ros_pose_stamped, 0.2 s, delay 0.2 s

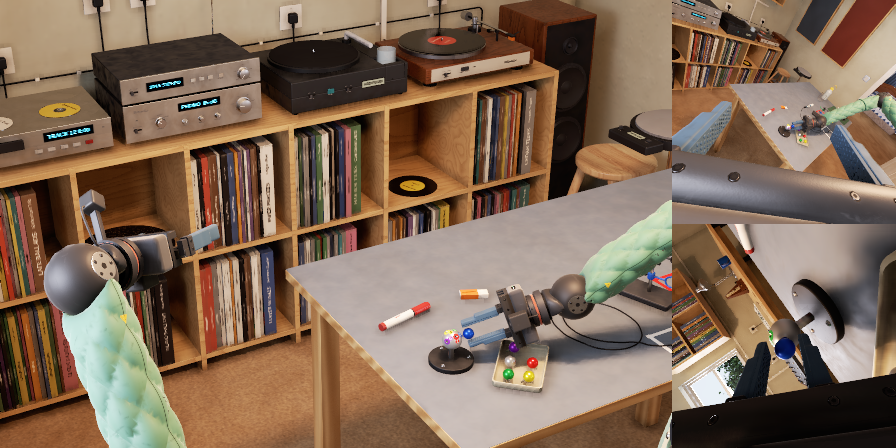R 582 -523 66, 83 44 -34, -42 10 -90, 32. L 843 74 511, -1 -98 -20, -96 -5 29, 110. Camera 107 1154 1185, 37 -81 -45, -91 -41 -1
right_pose: {position: {x: 0.5824, y: -0.5225, z: 0.0664}, orientation: {x: -0.631, y: 0.520, z: -0.222, w: 0.531}}
right_gripper: {position: 0.0319}
left_pose: {position: {x: 0.8429, y: 0.0739, z: 0.5109}, orientation: {x: 0.621, y: -0.463, z: 0.374, w: 0.510}}
left_gripper: {position: 0.1100}

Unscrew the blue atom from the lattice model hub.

right_pose: {position: {x: 0.5821, y: -0.5222, z: 0.0666}, orientation: {x: -0.631, y: 0.521, z: -0.221, w: 0.531}}
right_gripper: {position: 0.0139}
left_pose: {position: {x: 0.8427, y: 0.0739, z: 0.5111}, orientation: {x: 0.621, y: -0.463, z: 0.375, w: 0.510}}
